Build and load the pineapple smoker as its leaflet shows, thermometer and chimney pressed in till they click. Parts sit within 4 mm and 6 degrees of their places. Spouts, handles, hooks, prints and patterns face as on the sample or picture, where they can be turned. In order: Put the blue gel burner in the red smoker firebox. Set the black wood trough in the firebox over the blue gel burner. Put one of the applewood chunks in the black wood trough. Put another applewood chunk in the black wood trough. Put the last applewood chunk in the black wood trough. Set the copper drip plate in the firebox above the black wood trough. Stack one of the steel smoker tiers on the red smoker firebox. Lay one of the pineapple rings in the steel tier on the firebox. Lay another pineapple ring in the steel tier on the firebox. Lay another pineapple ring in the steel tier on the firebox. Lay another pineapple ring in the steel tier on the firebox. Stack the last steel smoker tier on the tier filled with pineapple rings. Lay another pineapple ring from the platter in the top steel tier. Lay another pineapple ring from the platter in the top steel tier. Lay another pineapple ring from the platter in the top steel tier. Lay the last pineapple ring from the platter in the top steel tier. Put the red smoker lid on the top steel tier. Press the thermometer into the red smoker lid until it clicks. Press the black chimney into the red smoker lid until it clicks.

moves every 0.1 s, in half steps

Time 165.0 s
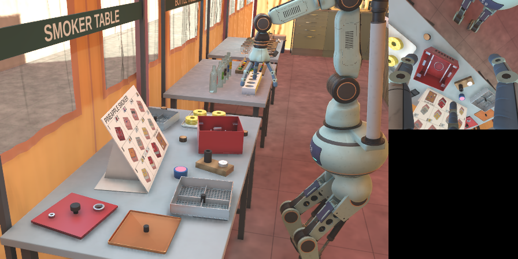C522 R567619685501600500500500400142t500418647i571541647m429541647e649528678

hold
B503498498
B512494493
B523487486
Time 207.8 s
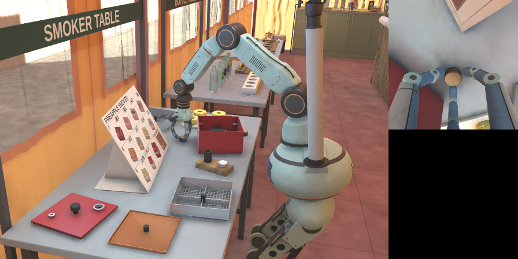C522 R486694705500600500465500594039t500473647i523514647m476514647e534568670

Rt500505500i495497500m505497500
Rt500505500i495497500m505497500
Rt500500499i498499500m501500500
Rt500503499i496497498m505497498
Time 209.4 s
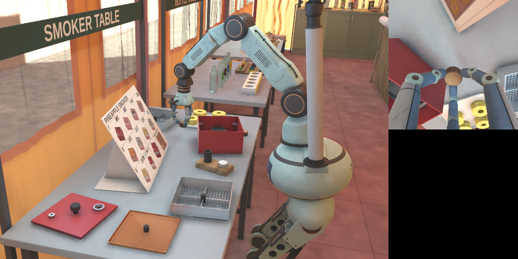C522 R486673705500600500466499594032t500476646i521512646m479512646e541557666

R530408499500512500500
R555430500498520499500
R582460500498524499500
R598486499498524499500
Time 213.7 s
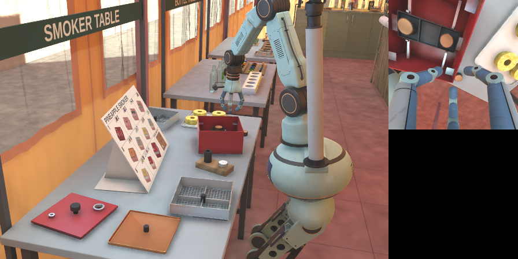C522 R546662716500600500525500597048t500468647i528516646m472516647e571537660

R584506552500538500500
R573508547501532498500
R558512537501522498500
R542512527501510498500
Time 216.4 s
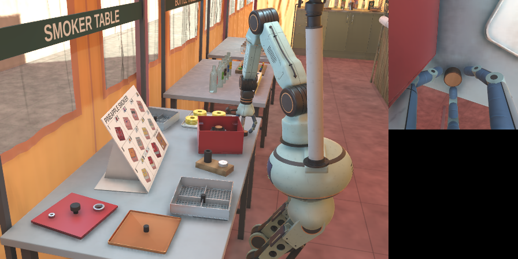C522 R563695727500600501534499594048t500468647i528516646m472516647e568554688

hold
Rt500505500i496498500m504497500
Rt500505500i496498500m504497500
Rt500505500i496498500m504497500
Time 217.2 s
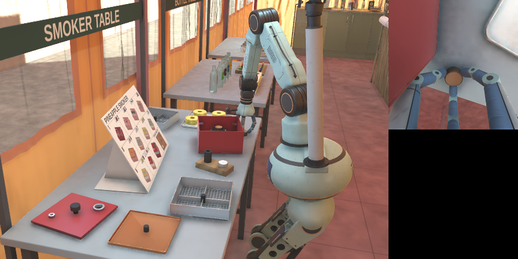C522 R563695727500600501534499594033t500476646i522512646m478512646e568554688

Rt500509497i489494496m512493495
R500498500i489494496
R500492500t500508497
R500480500m510494496
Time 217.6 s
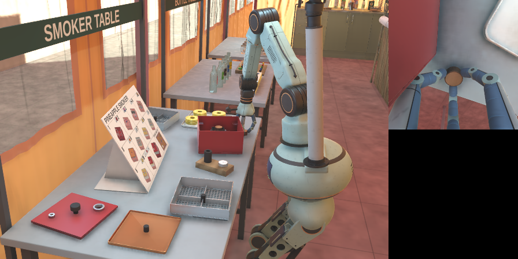C522 R563693727500600501534499594032t500477646i521512646m479512646e569554687

R500466500
R500454500
R500448500
R500436500
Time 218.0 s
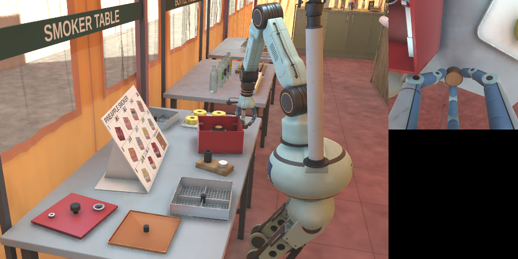C522 R563683727500600501534499594032t500477646i521512646m479512646e571548681

R500418500
R497408496
R492408489
R474426472498504499500
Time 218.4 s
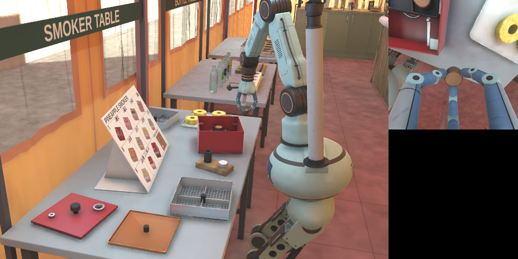C522 R561664726500600501534499594032t500477646i521512646m479512646e575539668

R449458449497508501500
R434484434497510501500
R430496430500510500500
R430500428500512500500
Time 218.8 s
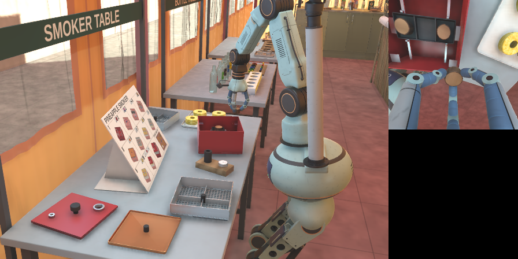C522 R547660712501600501541499591032t500477646i521512646m479512646e574535657

R430500428497512501500
R435502433497510501500
R439508437499510502500
R448510446499508502500
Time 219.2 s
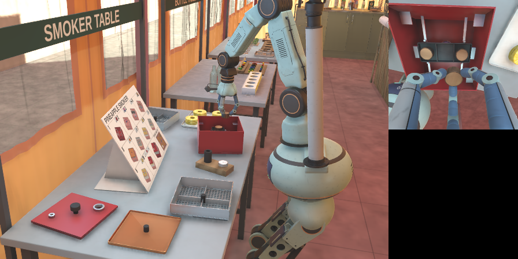C522 R534661697501600500548499588032t500477646i521512646m479512646e571534651

R458510457
R471508473
R485506486
hold
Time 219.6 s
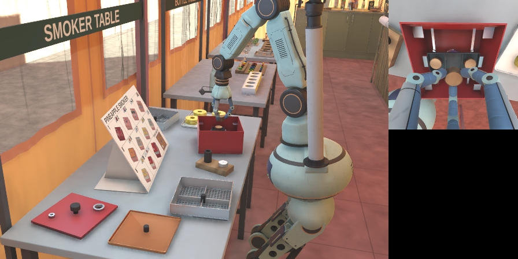C522 R529663692500600500549500587032t500477646i521512646m479512646e569535650

hold
R500500500499502502500
hold
R500500500500500500500
hold
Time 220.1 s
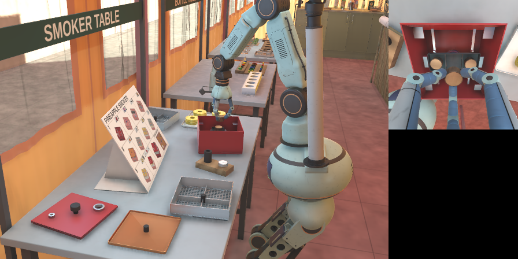C522 R529663692500600500549500587032t500477646i521512646m479512646e569535650

hold
R500516500
R500534500
R498548499
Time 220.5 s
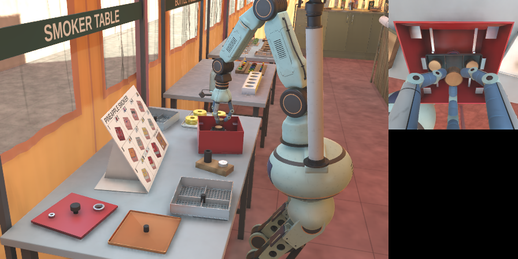C522 R529667692500600500549500587032t500477646i521512646m479512646e567536652

R498554499
R500552500
R502542501
R502532501
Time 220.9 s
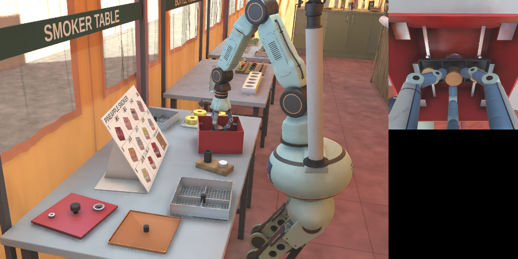C522 R529678692500600500549500587032t500477646i521512646m479512646e560541658

R500526500
R500514500
R500506500
hold
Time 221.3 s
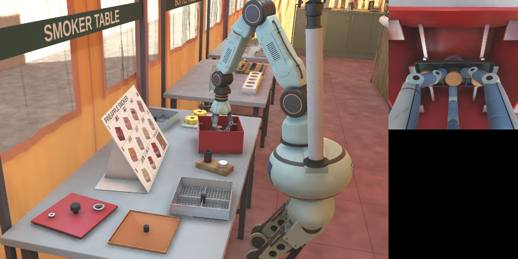C522 R529681692500600500549500587032t500477646i521512646m479512646e558543660

hold
R500502500t500506498i492495497m508496497
Rt500502499i497498499m503499499
R500500500t500499500i501500500m499500500
R500498500t500496500i503501500m497501500
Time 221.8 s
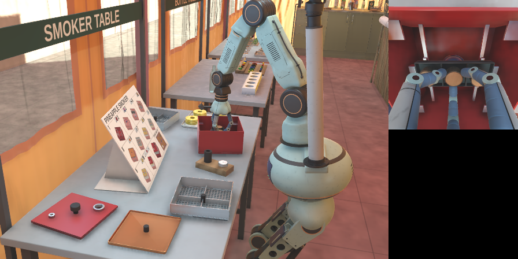C522 R529681692500600500549500587034t500476646i522513647m478513647e558543660

R500492500t500495500i504502500m496502500
R500484500t500493500i505503500m495503500
R500476500t500495500i503502500
R500470500
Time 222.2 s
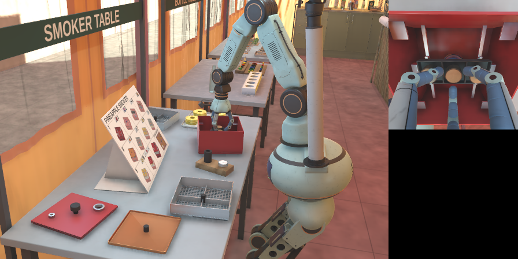C522 R529677692500600500549500587046t500469646i527515647m473515647e560541658

R500468500m500501500
R500474500
R500484500
hold
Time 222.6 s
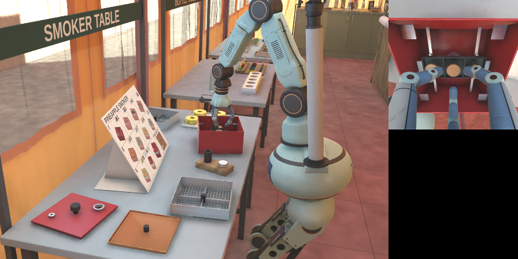C522 R529672692500600500549500587047t500468646i527515647m473516647e563538655

hold
hold
hold
R498472499t500498500i502501500m498501500
R493446492500498500500
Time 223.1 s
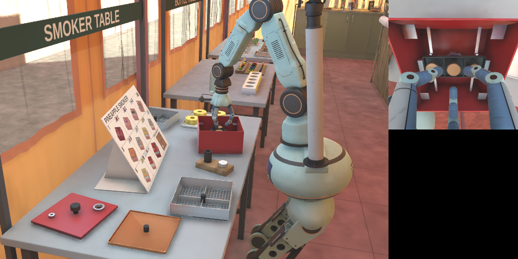C522 R528670692500600500549500587048t500468646i527516647m473516647e565538654

R469448463500488500500i502501500
R442468432500478500500
R425486412501472498500
R420496403498468499500
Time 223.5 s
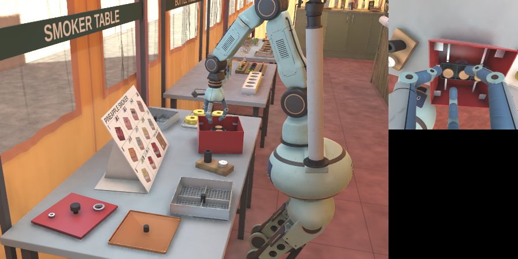C522 R518662680500600501537499593051t500466646i529517647m471517647e566535646

R420500399497466501500
R423502398497464501500
R426504392498460499500
R429504390499456502500
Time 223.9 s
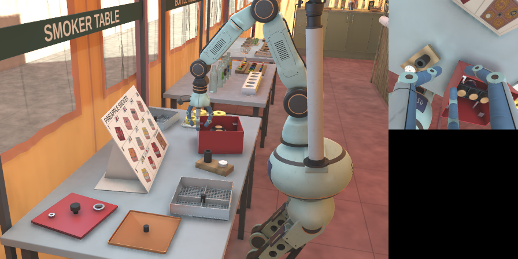C522 R501662657501600501510499600051t500466646i529517647m471517647e559537641

R432508389499456502500
R434510388497454501500
R438514385497454501500
R441514384497452501500
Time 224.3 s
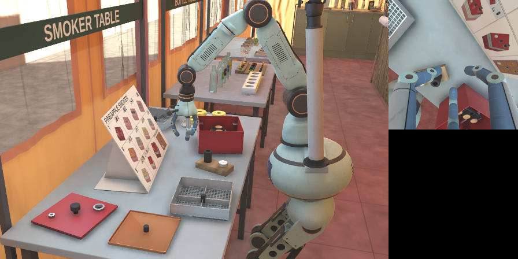C522 R487664634500600501477499597051t500466646i529517647m471517647e551541634

R444514382497452501500
R449514382498450499500
R451514381498450499500
R456514381497452501500
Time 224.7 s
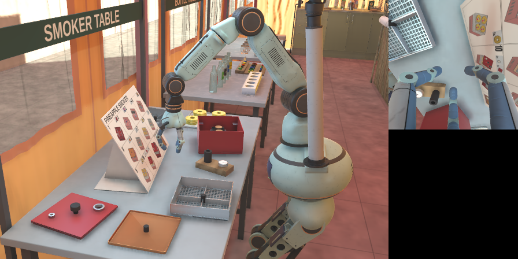C522 R476666608501600501443500582051t500466646i529517647m471517647e541548623

R459514380499452502500
R461512379499454502500
R467512377497454501500
R471514377497454501500
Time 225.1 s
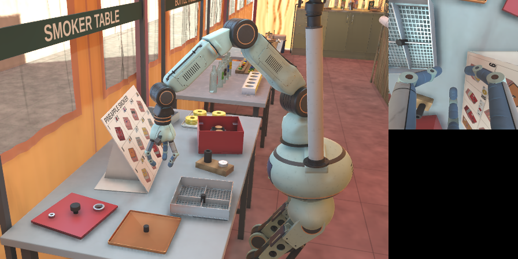C522 R468669581501600501418500557051t500466646i529517647m471517647e533558611

R473520378497456501500
R476528379500460500500
R481538379500460500500
R484542383497462501500
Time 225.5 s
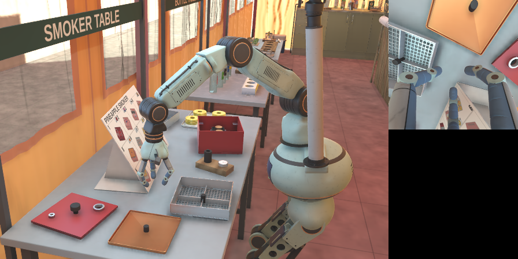C522 R463675555501600501404501528051t500466646i529517647m471517647e527572595

R486542387497466501500
R488540392499470502500
R492536403499474502500
R496530418497480501500
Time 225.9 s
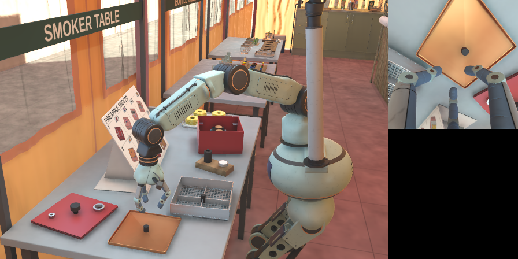C522 R460684532501600501400501505051t500466646i529517647m471517647e525592581

R498524437497488501500
R498518454499494502500
R497510474
hold
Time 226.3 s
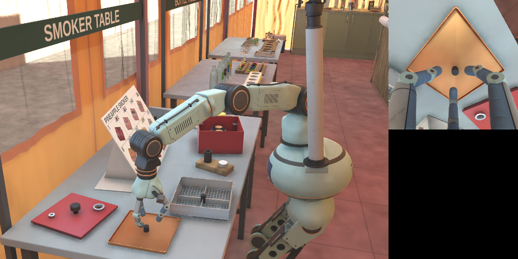C522 R460688521500600501400500499051t500466646i529517647m471517647e525605575

R499498497
hold
hold
hold
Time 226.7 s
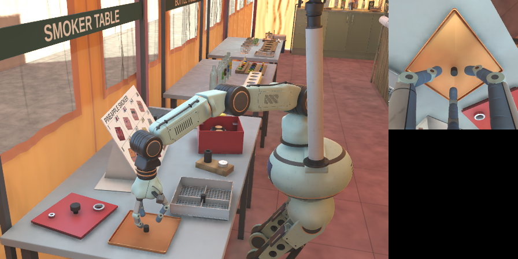C522 R460687521500600500400500499051t500466646i529517647m471517647e525605575

R497516501t500504500i495498500m505497500
R496530503
R496536503t500504500i495497500
R497530501t500504500i496497500m505497500
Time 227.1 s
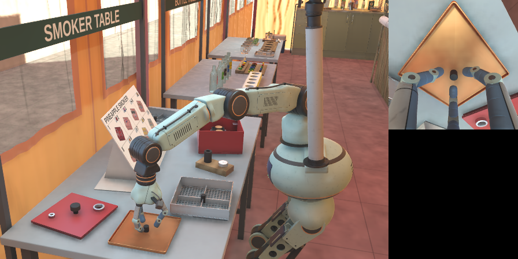C522 R459693521500600500400500499041t500471646i524514647m476514647e524609574

R500522500t500504500i496497500m505497500
R500508500t500504500i495497500m505497500
R500502500t500504501i495497500m505497500
Rt500504501i495497500m505497500
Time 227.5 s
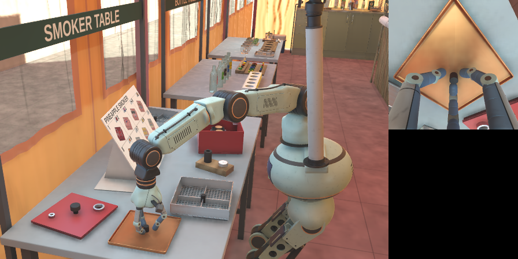C522 R459695521500600500400500499029t500476647i519511647m482511647e524611574

Rt500505500i495497500m505497500
Rt500506500i495497500m505497500
Rt500506500i495497500m505497500
Rt500506500i495497500m501499500
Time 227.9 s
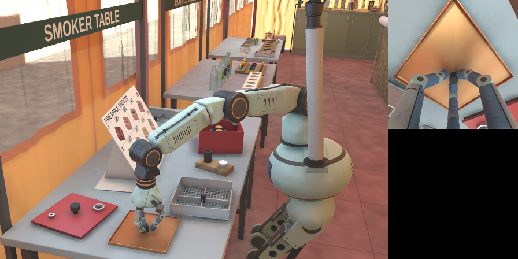C522 R459695521500600500400500499017t500483647i514508647m486509648e524611574

Rt500506500i495497500m500500499
R500502500t500506500i499500499m500500499
Rt500502500i497499499m503498499
Rt500506497i490494495m510494496
Rt500510493i483490490m517490491
hold
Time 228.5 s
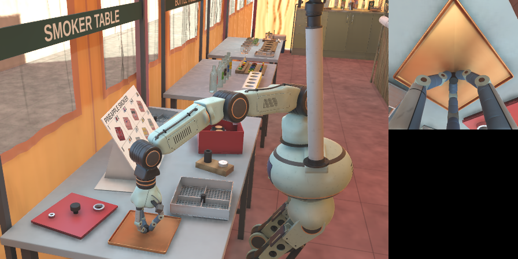C522 R459695521500600500400500499012t500487646i512506647m486508647e524611574

R500500500i485491491m515492492
R500494500t500510495
R500486500i485492492
R500470500t500511495i484492491m516492491
R500452500t500513494i482491490m518491490
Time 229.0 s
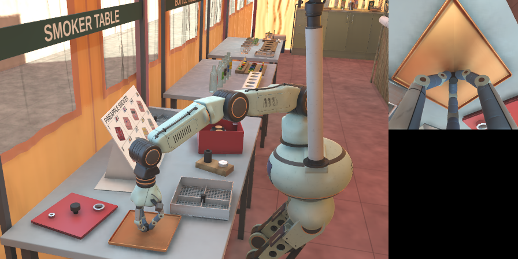C522 R459693521500600500400500499012t500487646i512506647m486507647e524610574

R502436501t500514493i480490488m519490489
R502434505500496500500t500515492i479489487m520489488
R511436523500484500500
R523444544500472500500i480489487
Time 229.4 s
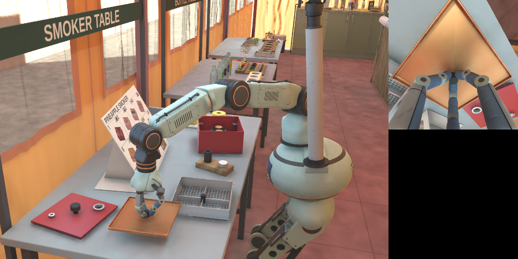C522 R460681523500600500400500494011t500487646i511506647m486507647e526598577

R529454559500464500500
R532470562500462500500
R531480560501460498500
R528480556501460498500
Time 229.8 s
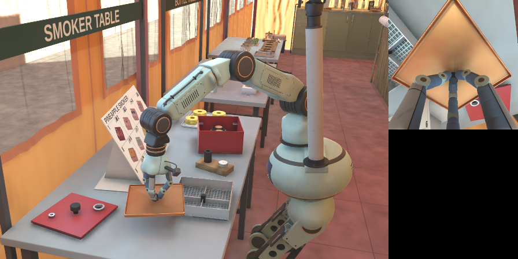C522 R466674536500600500406500466011t500487646i511506647m486507647e529577586

R527480553500460500500
R526482551500460500500
R525482550501460498500
R523482549501462498500m521490487
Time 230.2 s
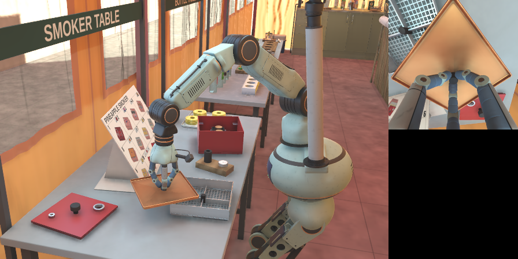C522 R472671547500600499420500440011t500487646i511506647m486507647e533566593

R523482549502462501500
R526482548502460501500
R527482549500460500500
R526482551501460498500
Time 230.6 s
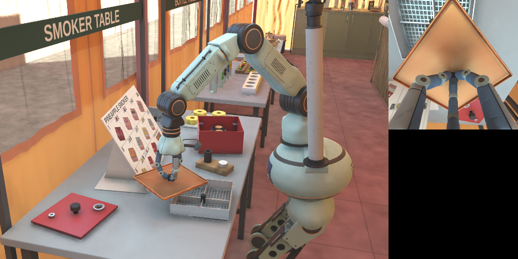C522 R477668558500600499441499419011t500487646i512506647m486508647e537558600

R524482552501460498500
R526482553500460500500
R528482556500460500500
R530480557502462501500
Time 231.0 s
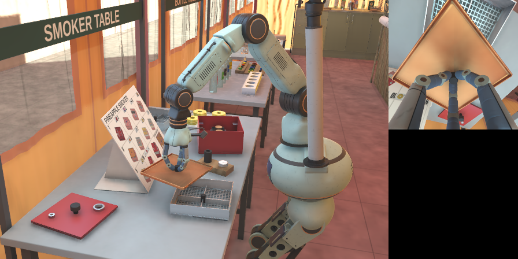C522 R483665569500600499469499405011t500487646i512506647m486508647e542550607

R531478560502464501500
R532478562501466498500
R527482553501474498500
R520486541500486500500
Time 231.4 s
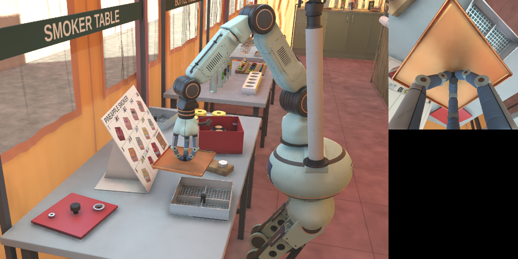C522 R490661582500600499493499400011t500487646i512506647m487508647e549544615

R512490521502494501500
hold
Ri479490487
hold
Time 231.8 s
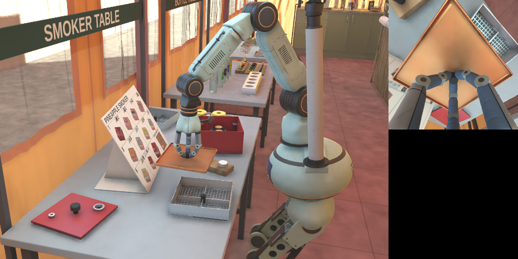C522 R491660585500600500495500400011t500487646i512506647m487508647e551542616

hold
B500498500
B500494500
B500490500
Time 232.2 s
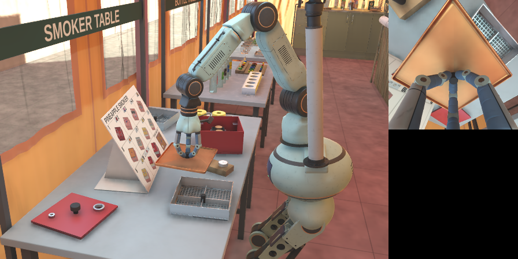C522 R491660585500600500495500400011t500488646i511506647m486508647e551542617

R500496504 B500486500
B501483500
B501479500
B501476500
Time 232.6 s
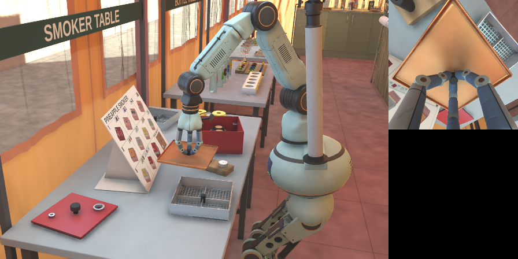C522 R492660593500600500495500400011t500488646i511506647m486508647e552542624

B500473500
B500470500
B501467500
B501466500
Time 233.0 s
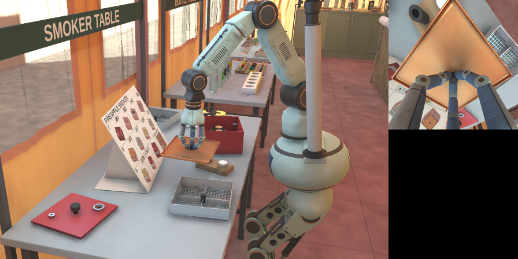C522 R496660605500600500495500400011t500488646i511506647m486508647e555542637

B501464499
B501463499
B501462500
B501461500
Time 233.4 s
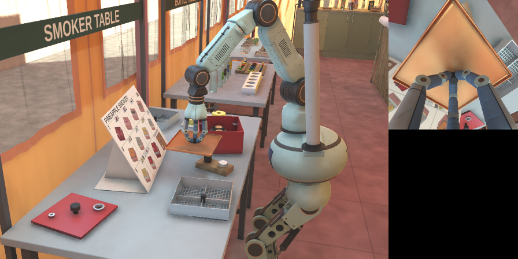C522 R499660621500600500495500400011t500488646i511506647m486508647e559542652

B500461500
B500462500
B501463500
B501465500
